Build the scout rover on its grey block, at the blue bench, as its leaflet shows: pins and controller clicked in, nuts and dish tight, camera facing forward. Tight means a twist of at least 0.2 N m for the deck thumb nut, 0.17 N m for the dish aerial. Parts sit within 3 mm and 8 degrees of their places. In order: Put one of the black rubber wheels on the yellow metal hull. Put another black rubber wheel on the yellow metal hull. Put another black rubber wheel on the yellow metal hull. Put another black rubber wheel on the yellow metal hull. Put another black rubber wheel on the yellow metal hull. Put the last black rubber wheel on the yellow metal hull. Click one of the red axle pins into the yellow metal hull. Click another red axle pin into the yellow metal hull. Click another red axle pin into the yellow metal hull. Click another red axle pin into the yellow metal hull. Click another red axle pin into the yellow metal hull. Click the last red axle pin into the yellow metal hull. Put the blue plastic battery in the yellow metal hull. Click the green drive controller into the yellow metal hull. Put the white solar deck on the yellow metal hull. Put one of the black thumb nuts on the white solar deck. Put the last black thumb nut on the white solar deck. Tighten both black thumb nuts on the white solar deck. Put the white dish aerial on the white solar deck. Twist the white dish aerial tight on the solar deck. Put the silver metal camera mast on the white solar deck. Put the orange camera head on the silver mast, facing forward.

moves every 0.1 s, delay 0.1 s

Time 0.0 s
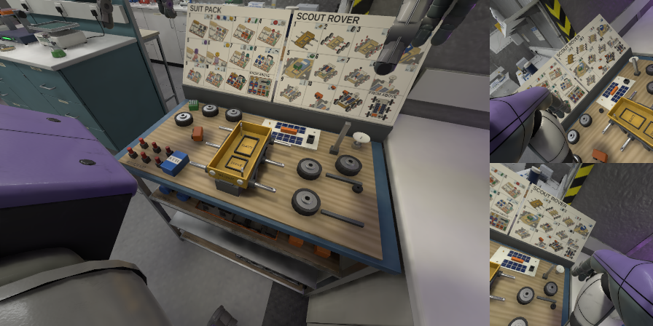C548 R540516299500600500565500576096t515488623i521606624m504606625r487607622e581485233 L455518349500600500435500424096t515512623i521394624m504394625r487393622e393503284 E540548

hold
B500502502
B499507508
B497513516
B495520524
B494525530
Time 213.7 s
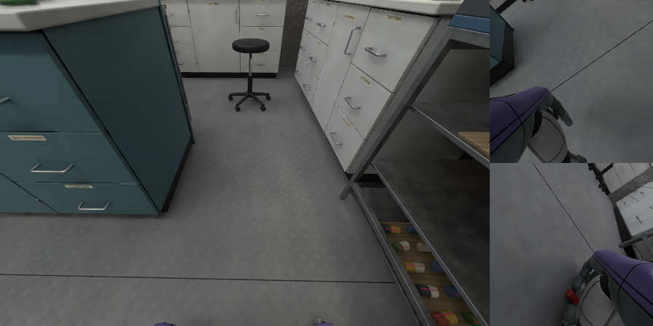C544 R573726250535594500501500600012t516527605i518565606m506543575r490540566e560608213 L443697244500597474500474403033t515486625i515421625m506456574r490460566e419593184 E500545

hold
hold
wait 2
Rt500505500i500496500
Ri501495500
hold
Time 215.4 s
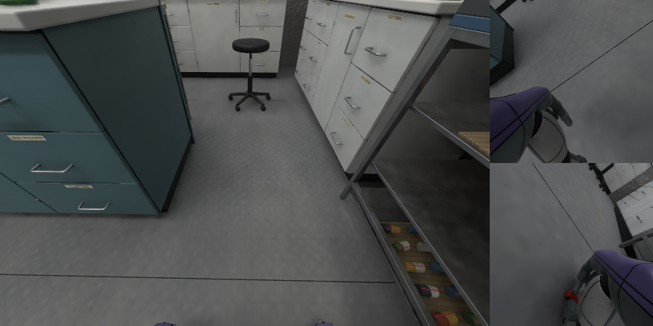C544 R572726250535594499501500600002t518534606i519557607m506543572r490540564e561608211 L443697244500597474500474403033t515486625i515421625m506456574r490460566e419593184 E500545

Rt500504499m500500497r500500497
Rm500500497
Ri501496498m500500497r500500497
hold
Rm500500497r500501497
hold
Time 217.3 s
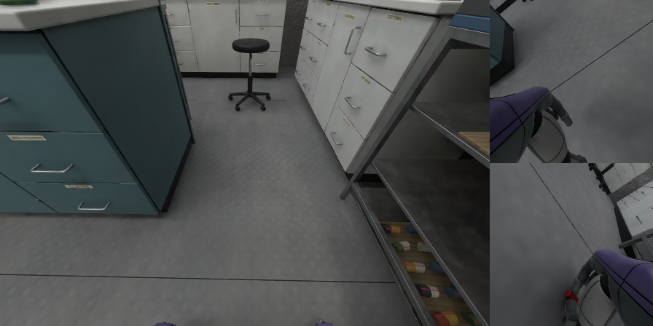C544 R572724250535594499501501600002t517534606i518558608m506544567r490542559e564607207 L443697244500597474500474403033t515486625i515421625m506456574r490460566e419593184 E500545

R500490501
R501490500
R501491500
R500491500
R500491500
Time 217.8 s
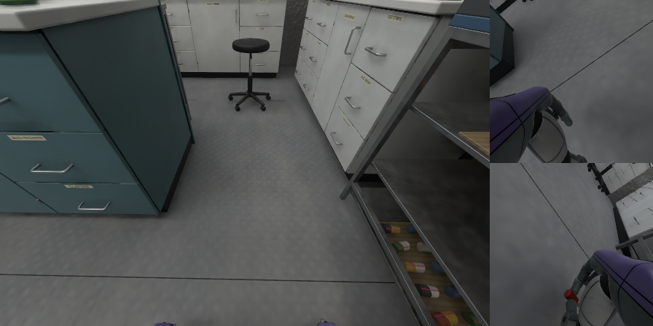C544 R572719250535594499501501600002t517534606i518558608m506544567r490542559e567605199 L443697244500597474500474403033t515486625i515421625m506456574r490460566e419593184 E500545

R500492500
R500495500
hold
hold
hold
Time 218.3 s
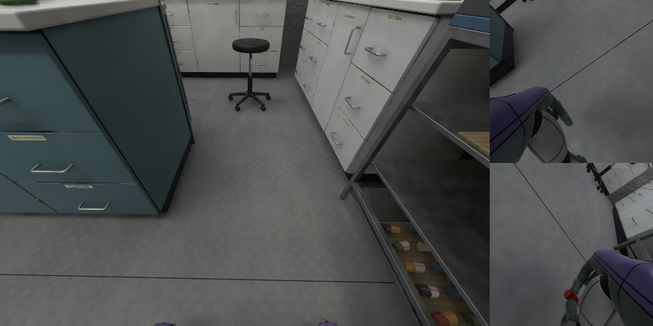C544 R572716250535594499501500600002t517534606i518558608m506544567r490542559e569603195 L443697244500597474500474403033t515486625i515421625m506456574r490460566e419593184 E500545

R500491504 L499492504501501500500
R499481508500499501500 L498483509
R499471511500498503500 L497474514502502500500
R499464514500497504500 L497467518503503500500
R499456518500496505500 L497460522504504499500
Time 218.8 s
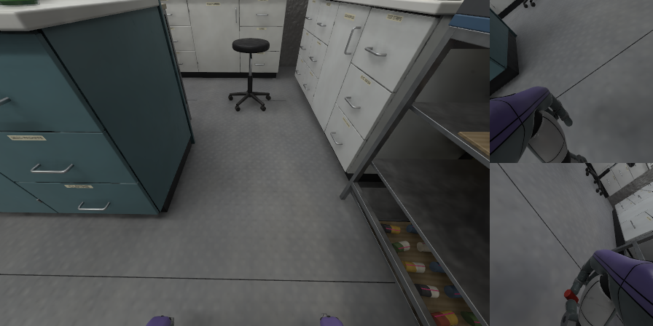C544 R572707253533595500499501600002t517534606i518558608m506544567r490542559e572601190 L442689249499597477498477403033t515486625i515421625m506456574r490460566e415591184 E500545

R498452519500496505500 L496456524504505499500
R497449520499496505500t500502499i501496498e544477503 L495454525504505499500
R496450519499496505500r500500499e544476510 L496454525504504499500
R497451519499496506500t500503499m500500499 L496454525504504499500
R497450519499496506500i500495498m500501498r500501498 L495454525504504500500
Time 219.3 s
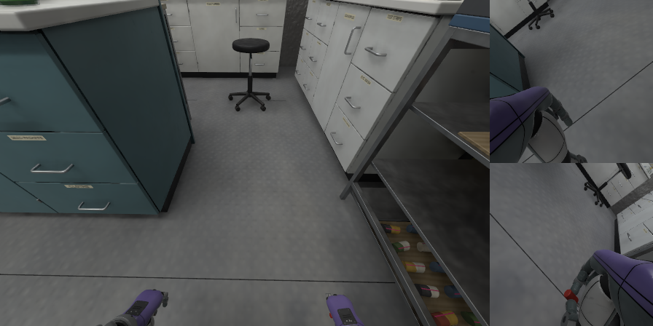C544 R570683262525597501493501600002t517534606i519557608m506544567r490542559e592589188 L441668260499599484490484402033t515486625i515421625m506456574r490460566e402583187 E500545

R498449520499496505500m500500497r500501498 L495454525504504500500e474481519
R498450520499496505500t500504498i501495498m500501498 L496454525504505499500e475480521
R497450520500496506500m500501498r500501498 L496454526504505499500e476479520
R497449520500497506500 L496454526504504499500e479479521
R498449520499497505500 L495454525504504500500
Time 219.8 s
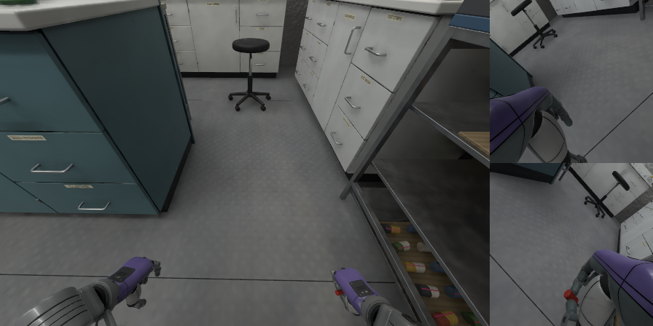C544 R568654274514599501484501599002t517534606i519557608m506545563r490543556e610575197 L438640275499600492481492402033t515486625i515421625m506456574r490460566e390573196 E500545

R498450520499496505500 L496456524504504500500
R497451519499496505500 L496462521504504499500
R498452519499496505500 L496467518503503499500
R498456518499497505500e516460526 L498474514502502499500
R498464515500497505500t500503499m500499501r500499501e512462521 L499482510502502500500
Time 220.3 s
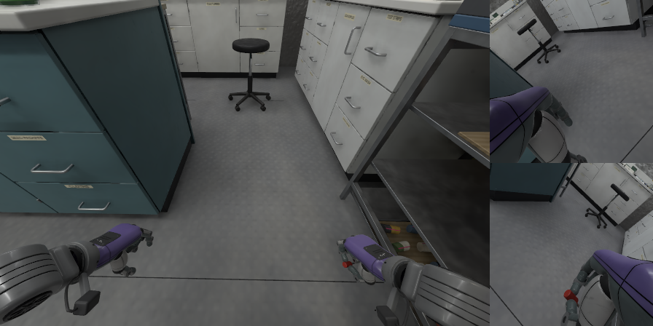C544 R567627284505600500478501597002t517534606i519557608m506545563r490543556e622557210 L436620287500600499475499403033t515486625i515421625m506456574r490460566e381562207 E500545

R498472511500498503500t500502499i500497498m500499502r500499502e509468516 L499490506
R499480508500499502500m500499503r500499503e504477513
R500488505500499501500m500499503r500499503e502487506
Rm500500503e501495501
hold
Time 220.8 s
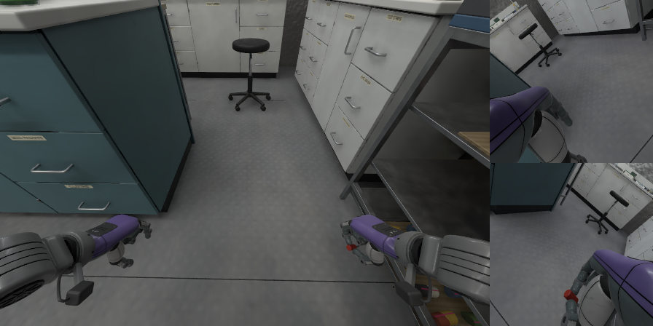C544 R566616288501600500475500597002t517534607i518557608m506544566r490542559e626543218 L436616289500600500473500404033t515486625i515421625m506456574r490460566e380559209 E500545

hold
hold
R500499500 L500499500
R500496500e500498499 L500496500e500496500
R500493500e500495499 L500492500e500494500
R500489500e500492498 L500489500e500492499
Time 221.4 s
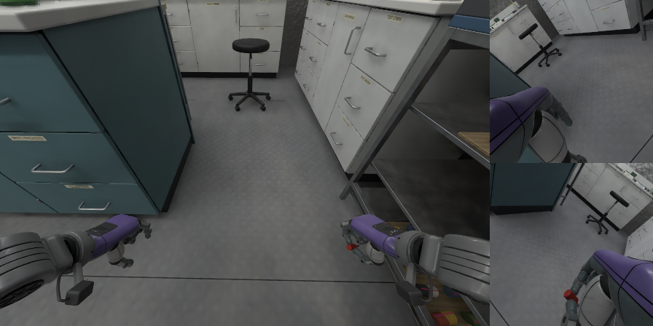C544 R566616288500600500475500597002t517534606i518557608m506544567r490542559e626543218 L436616289500600500473500404033t515486625i515421625m506456574r490460566e380559210 E500545

R500486500e500489498 L500486500e500490499
R500481500e500487496 L500482500e500486499
R500479500e499487495 L500478500e500483499
R500476500e499486493 L500476500e500481498
R501472500e499484493 L500472500e500478498
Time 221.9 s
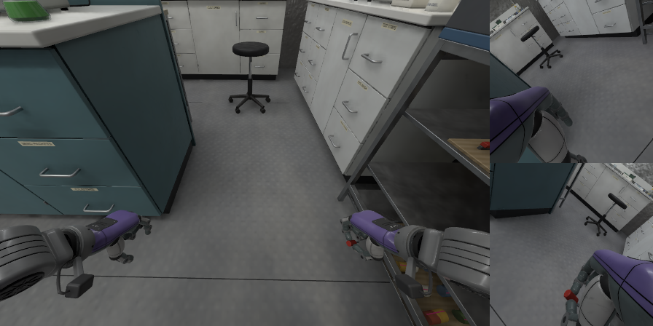C544 R566614290501600501475500597002t517534606i518557608m506544567r490542559e626545219 L436614291500600500473500404033t515486625i515421625m506456574r490460566e380560211 E500545

R500470500e499482493 L499470500e499476499
R500470500e499483494 L499470500e499475499
R500475500e498487493 L500475500501500500500e501479498
R500476500e497488493 L500476500e501480498
R500479500e497489493 L500479500e502482498
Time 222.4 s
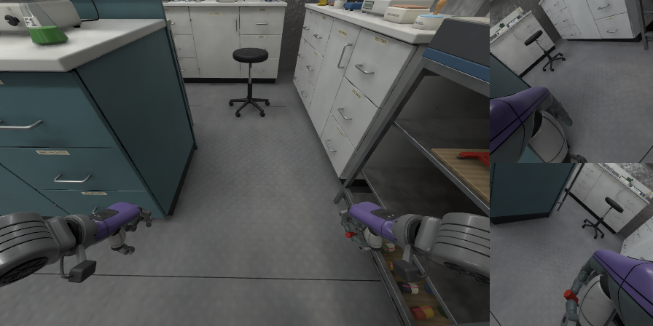C544 R566612295500600501475500597002t517534606i518557608m506544567r490542559e625549219 L436612295500600501473501404033t515486625i515421625m506456574r490460566e380561215 E500545

R500479500501500500500e497489493 L500479500e502482498
R500480500e497489494 L500480500e502483498
R500480500e497489495 L500480500e502484499
R500480501e497488496 L500480501e502483499
R500481500e497487496 L500481500e503483498
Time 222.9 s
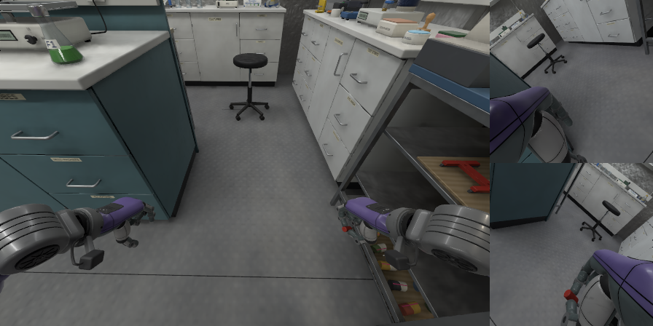C544 R566613299500600501475499597002t517534606i518557608m506544567r490542559e624555220 L436613299500600501473501404033t515486625i515421625m506456574r490460566e381564218 E500545

R500478500e497485496 L500478500e503482498
R500478500e497485496 L500479500e503482498
R500479500e497485496 L500479500e503482498
R500481500e497486497 L500480500e503483498
R500480501e497485497 L500479500e503483498
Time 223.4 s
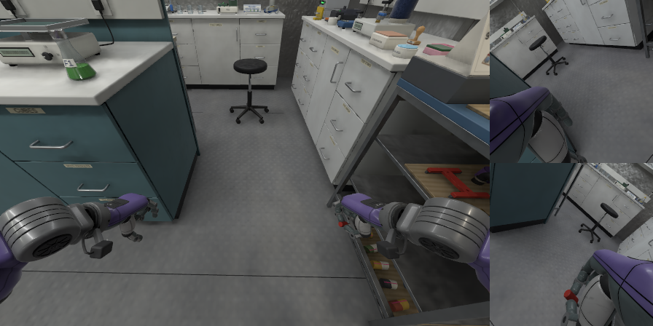C544 R566615302500600501475499597002t517534606i518557608m506544567r490542559e622559222 L436615303500600501473501404033t515486625i515421625m506456574r490460566e382566221 E500545

R500479500e497484498 L500479500e502482499
R500480500e497484498 L500480500e502482499
R500481500e497485498 L500481500e502483499
R500481500e498484498 L500481501e502483499
R500480500e498484498 L500481500e502483499
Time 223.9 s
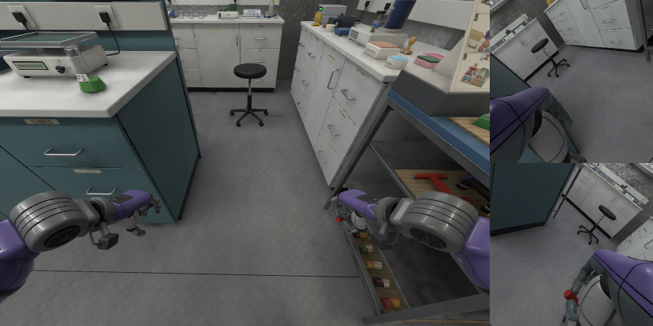C544 R566616306500600501475499597002t517534606i518557608m506544567r490542559e621564225 L436616307500600501473501404033t515486625i515421625m506456574r490460566e383570224 E500545

R500481500e498484499 L500481500e502483499
R500479500e498483499 L500479500e502482499
R500480500e498483499 L500480500e502482499
R500479500e498483499 L500479500e501481500
R500480500e498484499 L500480500e501482500
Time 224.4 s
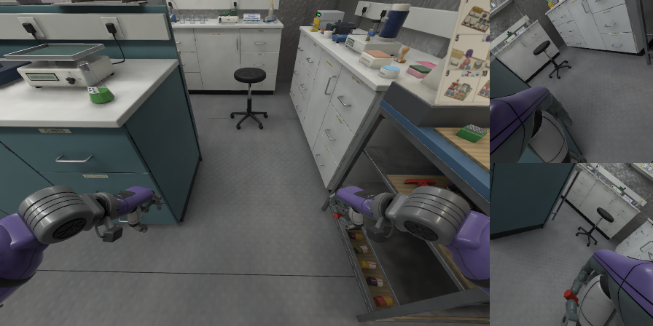C544 R566617309500600501475499597002t517534606i518557608m506544567r490542559e620566227 L436617310500600501473501404033t515486625i515421625m506456574r490460566e384572226 E500545

R500480501e498483500 L500480500e501482500
R500480500e498483500 L500480500e501482500
R500479500e499483500 L500479501e501482500
R500481500e499484500 L500480500e501483500
R500480500e499483500 L500480500e501483500
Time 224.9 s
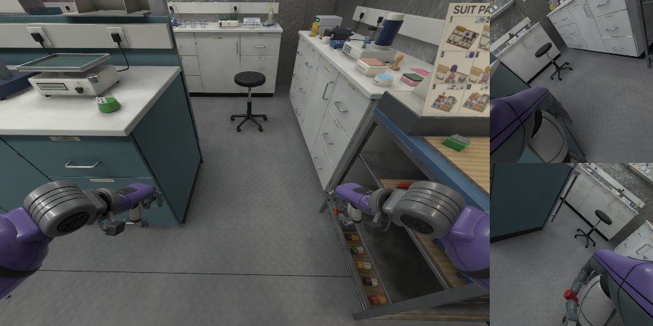C544 R566616312500600501475499597002t517534606i518557608m506544567r490542559e619568229 L436616312500600501473501404033t515486625i515421625m506456574r490460566e385572228 E500545

R500481500e499484499 L500482500e501484500
R500482500e498484499 L500482500e502484500
R500481500e498483500 L500481500e502482500
R500479500e498482500 L500479500e501481500
R500480500499500500500e498483500 L500480500e501481500
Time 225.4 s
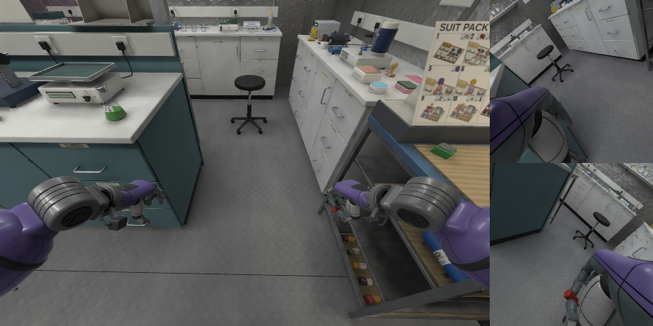C544 R566616314501600501475499597002t517534606i518557608m506544567r490542559e618569230 L436616315500600501473501404033t515486625i515421625m506456574r490460566e385573230 E500545

R500481500e498482499 L500481500e502481500
R500483500e497483498 L500484500e502482499
R500486499e497484497 L500486500e503483498
R500490499e498489498 L500489499499500500500e502488499
R500493500e499494499 L500493499e501493500
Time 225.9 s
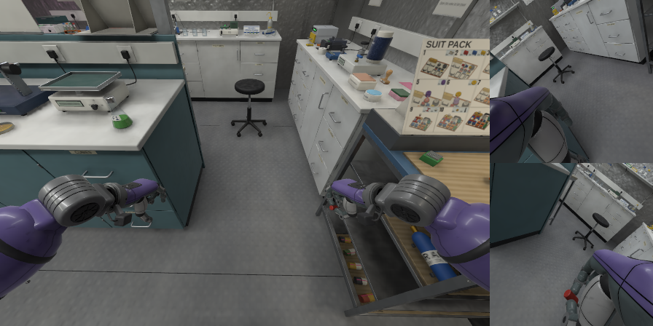C544 R566618316500600500475500597002t517534606i518557608m506544567r490542559e617570232 L436618317500600501473501404033t515486625i515421625m506456574r490460566e386574232 E500545

Re499498500 Le501498500
R500498500
L500499500
hold
hold
hold
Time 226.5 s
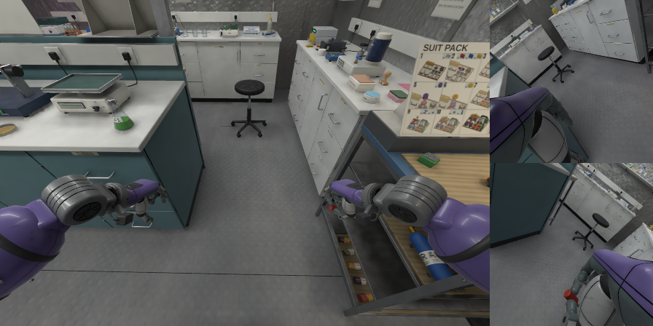C544 R566619317500600500475500597002t517534606i518557608m506544567r490542559e617571233 L436619318500600500473500404033t515486625i515421625m506456574r490460566e387575233 E500545

R500496501 L500496501
R500489501e497497498 L500489501e501493500
R500483501e495494497 L500483501501500500500e503488498
R500486500e494493496 L500485500e504488497
R500495499e495499497 L500496499499500500500
R500500499
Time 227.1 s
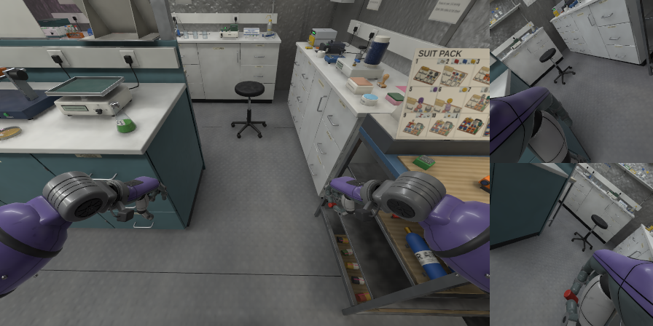C544 R566618319500600501475499597002t517534606i518557608m506544567r490542559e615573233 L436618319500600501473501404033t515486625i515421625m506456574r490460566e387575233 E500545

hold
R500499500500500500500
L500499500
L500499500
R500492500 L501493500
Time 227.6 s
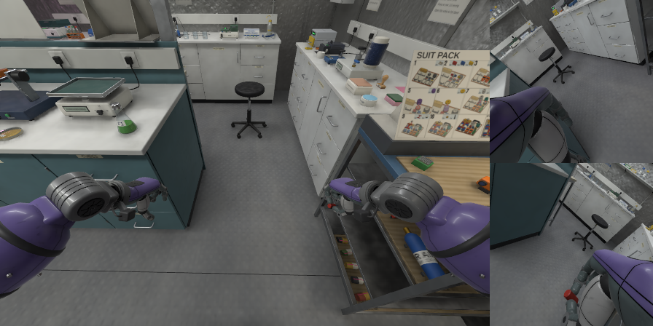C544 R566620319500600500475500597002t517534606i518557608m506544567r490542559e614575233 L436619320500600500473500404033t515486625i515421625m506456574r490460566e388576234 E500545

R499483500 L502484500
R498473500 L502473500
R497467500 L503466500
R496457501 L503457500
R495452501 L504453500
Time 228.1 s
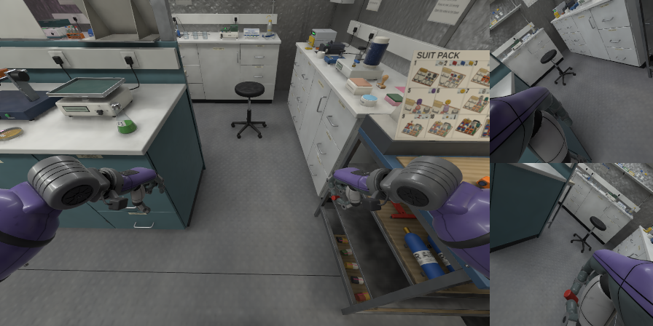C544 R565607319500600500475500597002t517534606i518557608m506544567r490542559e616572235 L437607320500600500473500404033t515486625i515421625m506456574r490460566e386573237 E500545

R496449501 L504450500
R496450500 L505449500
R496449500 L505448500
R495450500499500501500i501496498r500500501 L505451500
R496455500t500501499 L504456500
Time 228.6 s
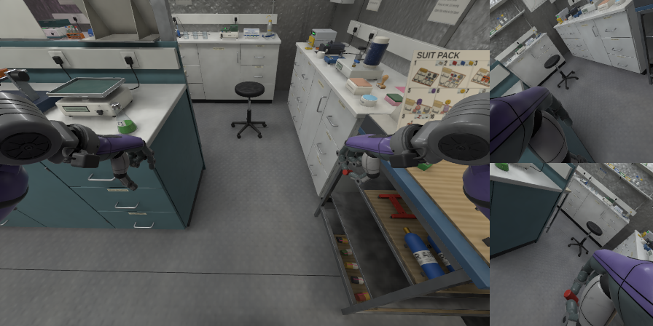C544 R563580319500600501475500597002t517534606i518557608m506544567r490542559e617565245 L440580319500600500474500404033t515486625i515421625m506456574r490460566e385566247 E500545

R497463500t500502499 L503463500
R497470500 L503470500
R498478500 L502478500
R499488501 L501487501
hold
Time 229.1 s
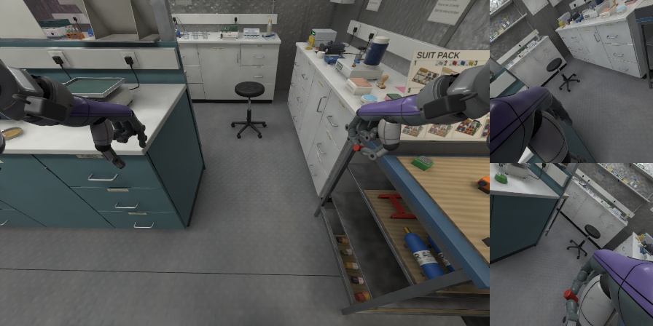C544 R561564319500600500475500597002t517534607i519557608m506544568r490542560e614560256 L441564319500600500473500404033t515486625i515421625m506456574r490460566e387561257 E500545

R500499500
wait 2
B500499500
B499496500
B497491500
R501500500 B496487499
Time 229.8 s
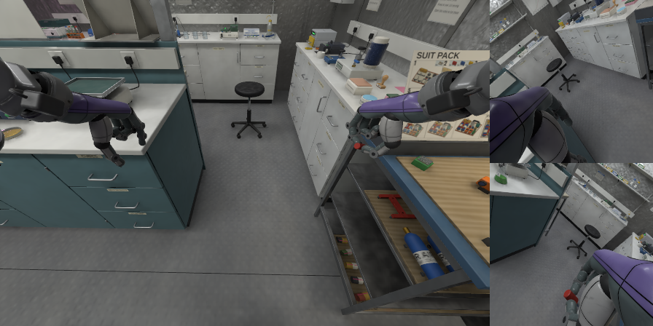C544 R561563319500600500475500597002t517534607i519557608m506544568r490542560e614559257 L441564320500600500473500404033t515486625i515421625m506456574r490460566e388560258 E500545

B495483499
B494480499
L500500500 B492477499
B491474499
B491471499
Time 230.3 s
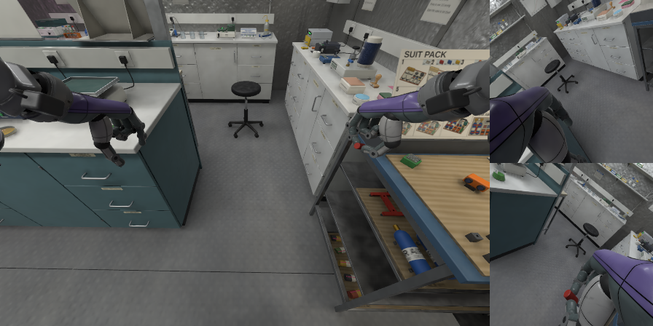C544 R561563319500600500475500597002t517534607i519557608m506544568r490542560e614559257 L441564319500600500473500404033t515486625i515421625m506456574r490460566e388560258 E500545

B491469499
B489466499
B489464499
B488462498
B488461498
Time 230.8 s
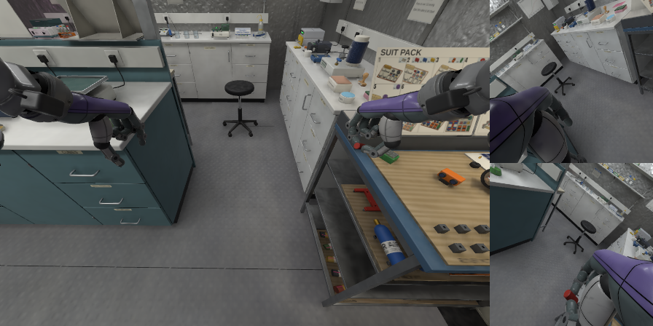C544 R561563319500600500475500597002t517534607i519557608m506544568r490542560e614559257 L441564319500600500473500404033t515486625i515421625m506456574r490460566e388560258 E500545

B487461498
B488461499
B488461499
B488462499
B488462498
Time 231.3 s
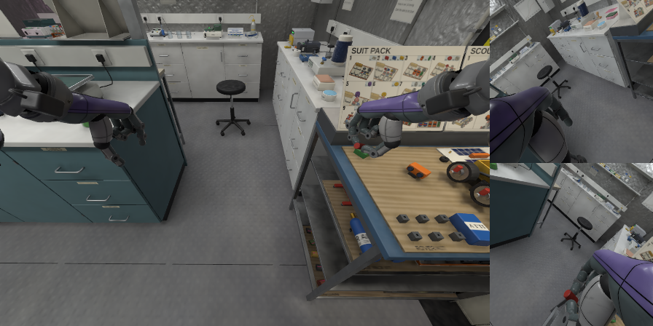C544 R561563319500600500475500597002t517534607i519557608m506544568r490542560e614559257 L441564319500600500473500404033t515486625i515421625m506456574r490460566e388560258 E500545

B488462498
B489464498
B490467499
B490470499
B491472499
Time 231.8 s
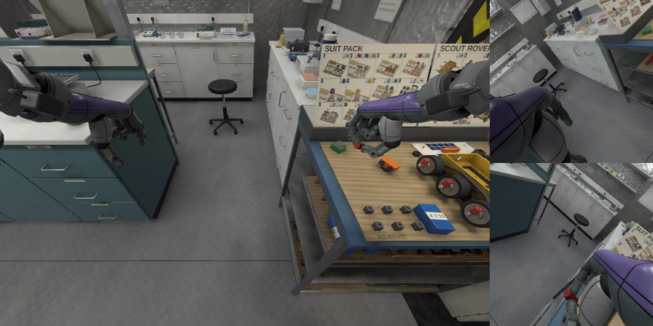C544 R561563319499600500475500597002t517534607i519557608m506544568r490542560e614559257 L441563319500600500473500404033t515486625i515421625m506456574r490460566e387560258 E500545

B492475499
B493477499
B494481499
B495485499
B497489500
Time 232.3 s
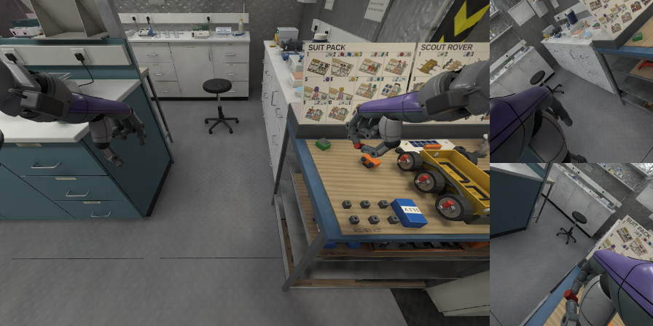C544 R561563319500600500475500597002t517534607i519557608m506544568r490542560e614559257 L441564319500600500473500404033t515486625i515421625m506456574r490460566e388560258 E500545

B498493500
B499496500
hold
B500498500
B500495500
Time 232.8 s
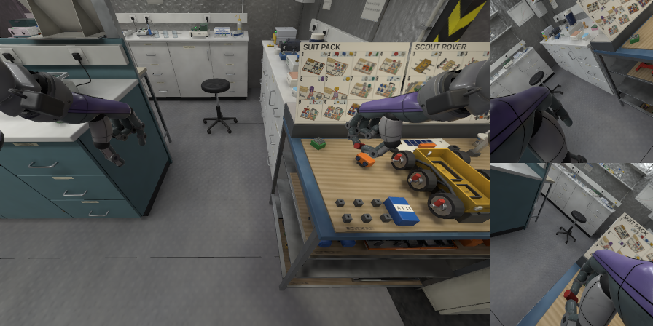C544 R561563319500600500475500597002t517534607i519557608m506544568r490542560e614559257 L441564319500600500473500404033t515486625i515421625m506456574r490460566e388560258 E500545

B500492500
B500490500
B500489500
B500487500
B500484500
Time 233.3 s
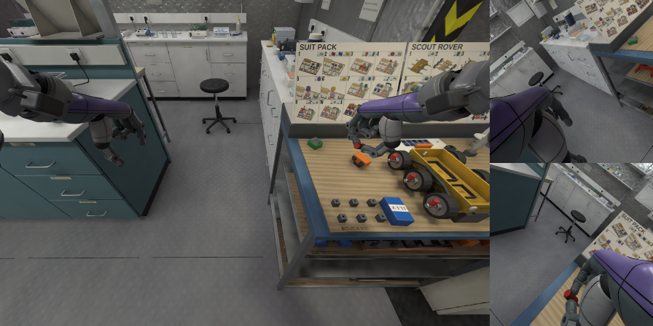C544 R561563319500600500475500597002t517534607i519557608m506544568r490542560e614559257 L441564319500600500473500404033t515486625i515421625m506456574r490460566e388560258 E500545

B500482500
B500480499
B500478499
B500476500
B500474500
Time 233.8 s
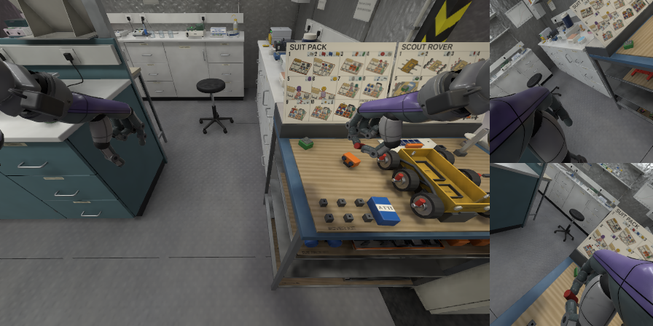C544 R561563319500600500475500597002t517534607i519557608m506544568r490542560e614559257 L441564319500600500473500404033t515486625i515421625m506456574r490460566e388560258 E500545

B500473500
B500471499
B500469500
B500468500
B500466500
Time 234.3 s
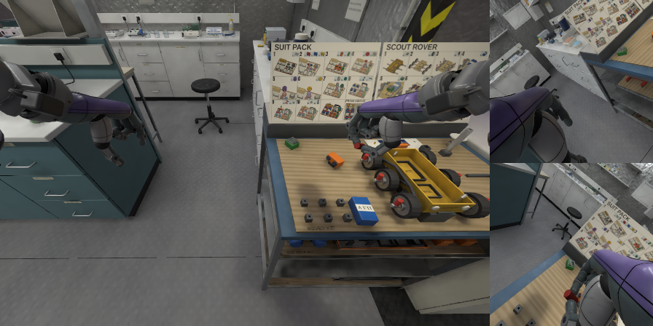C544 R561563319500600500475500597002t517534607i519557608m506544568r490542560e614559257 L441564319500600500473500404033t515486625i515421625m506456574r490460566e388560258 E500545

B500465499
B500464499
B500463499
B500462500
B500462500
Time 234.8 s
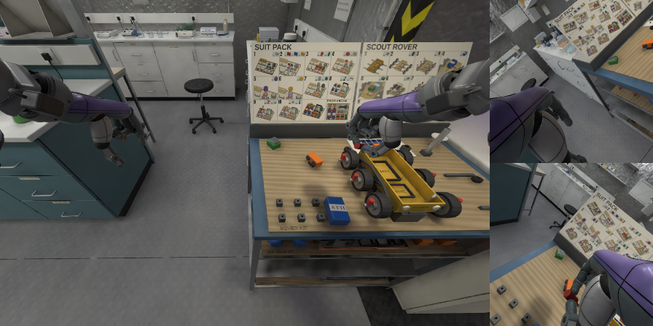C544 R561563319500600500475500597002t517534607i519557608m506544568r490542560e616559257 L441564319500600500473500404033t515486625i515421625m506456574r490460566e390560258 E500545

B500461499
B500460499
B500459500
B500459500
B500458499
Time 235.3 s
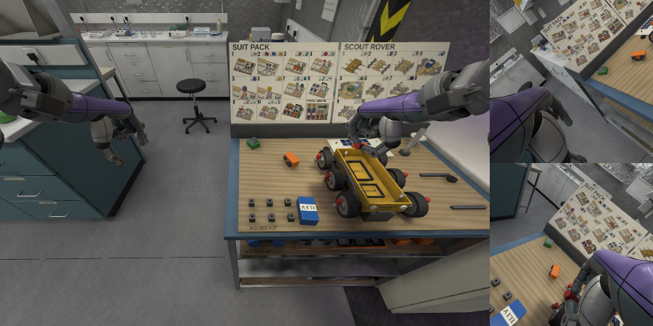C544 R561563319500600500475500597002t517534607i519557608m506544568r490542560e614559257 L441564319500600500473500404033t515486625i515421625m506456574r490460566e388560258 E500545

B500459499
B500459499
B500459500
B500459500
B500460500
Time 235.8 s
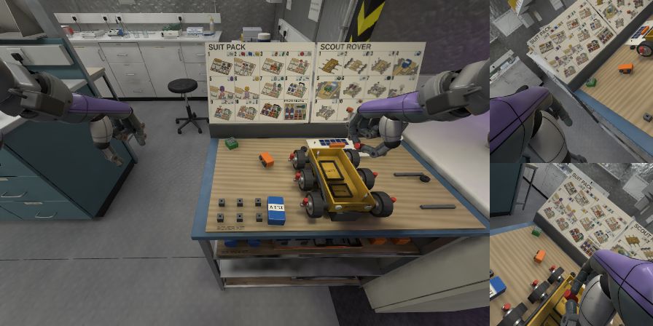C544 R561563319500600500475500597002t517534607i519557608m506544568r490542560e614559257 L441564319500600500473500404033t515486625i515421625m506456574r490460566e388560258 E500545

B500460499
B500460499
B500460499
B500462500
B500464500
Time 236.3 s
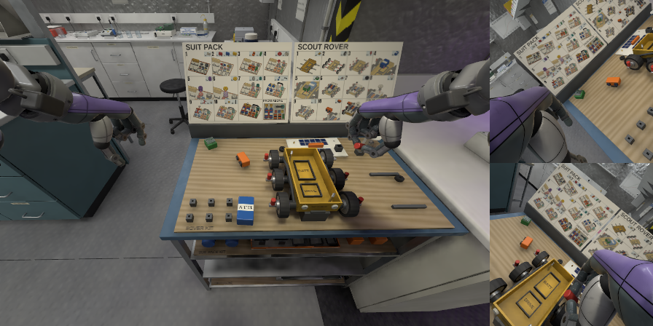C544 R561563319500600500475500597002t517534607i519557608m506544568r490542560e616559257 L441564319500600500473500404033t515486625i515421625m506456574r490460566e390560258 E500545

B499464500
B499465499
B500466499
B500467499
B500470500
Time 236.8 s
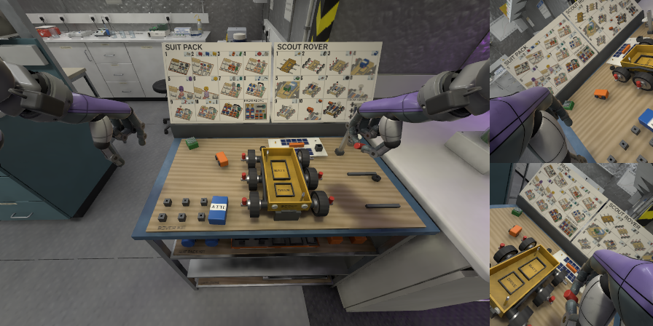C544 R561563319500600500475500597002t517534607i519557608m506544568r490542560e616559257 L441564319500600500473500404033t515486625i515421625m506456574r490460566e390560258 E500545

B500472500
B500473500
B500475500
B500476500
B500478499
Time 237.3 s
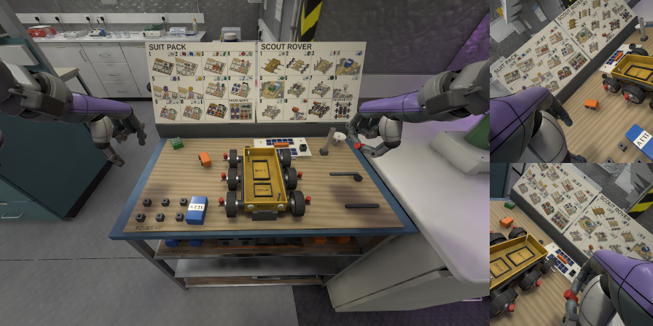C544 R561563319500600500475500597002t517534607i519557608m506544568r490542560e615559257 L441564319500600500473500404033t515486625i515421625m506456574r490460566e389560258 E500545

B500480499
B500483500
B500484500
B500486500
B500489500
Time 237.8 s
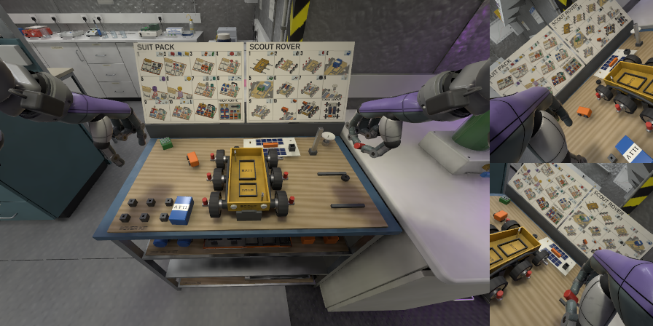C544 R561563319500600500475500597002t517534607i519557608m506544568r490542560e615559257 L441564319500600500473500404033t515486625i515421625m506456574r490460566e389560258 E500545

B500492500
B500493500
B500495500
hold
hold
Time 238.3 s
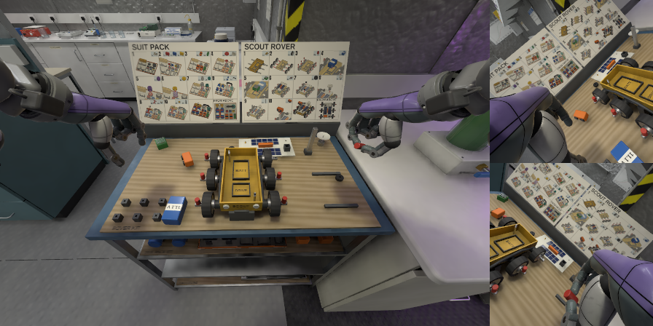C544 R561563319500600500475500597002t517534607i519557608m506544568r490542560e614559257 L441564319500600500473500404033t515486625i515421625m506456574r490460566e388560258 E500545

hold
R497503504499500503500
R495507508498500506500
R491510513497500510500
R488512516496500513500
